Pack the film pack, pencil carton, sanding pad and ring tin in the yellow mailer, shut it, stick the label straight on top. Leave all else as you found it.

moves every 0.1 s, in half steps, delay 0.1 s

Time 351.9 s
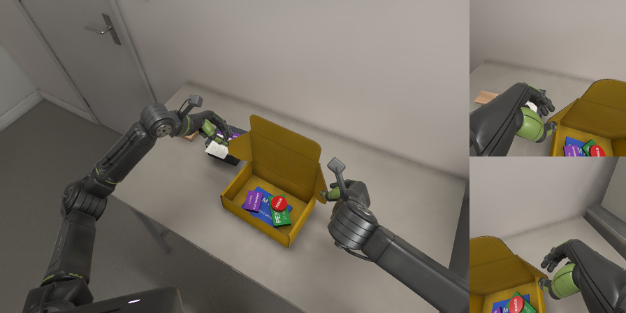C553 R546662345459577549587516547017t515531624i523562625m506563625r490540565l478540557e592627248 L480662392560577477484484403016t515469624i524438626m506437625r490460566l478461558e391660343

R532502509501466491500t500489500i500512500m500512500 L498502533510534503500t500512500i500488499m500488500
R530508516502466488500t500490500 L506508532512534504500i500489500
R527514524503466486500l501500501 L515514531514534503500
R520518529503468486500 L522518528514530503500
R514516524502476488500e498496512 L519516520512524502500
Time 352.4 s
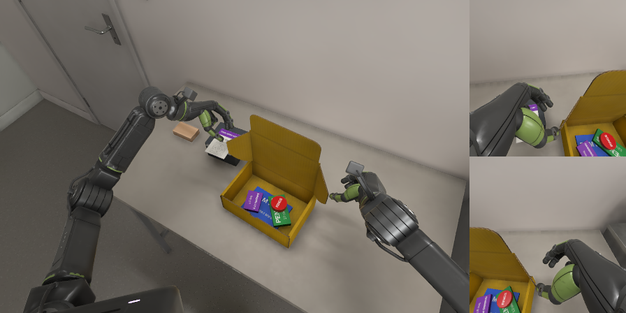C553 R554664349453581536569508572040t515520624i523574625m506574625r490540566l479540559e594631245 L482665401549581467453492412039t514480624i524426626m506426625r490460566l478461559e400658345

R509510518503484492500 L513512512509516501500
R503502507502492495500 L504504505506508500500
hold
hold
L497498499
